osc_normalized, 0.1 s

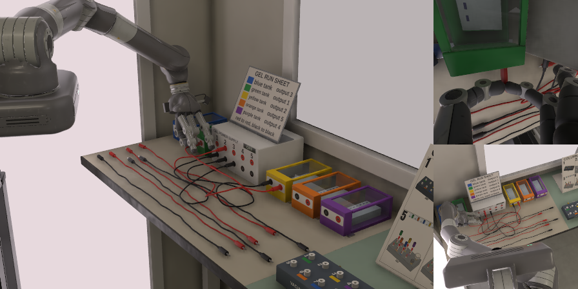R 475 459 820, 12 -32 -94, 32 -88 34, 0, tips 0 -13 158, 30 95 176, 0 8 160, -30 95 176. Base. Camera 293 -1493 1590, 13 92 -36, 99 -14 -1

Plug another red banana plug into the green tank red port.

[0.012, 0.004, 0.003, 0.014, -0.038, 0.005, 1.00, 0.000, 0.006, -0.003, 0.000, -0.007, 0.004, 0.000, 0.000, 0.000, 0.000, 0.000, 0.000, 0.000, 0.000, 0.000]
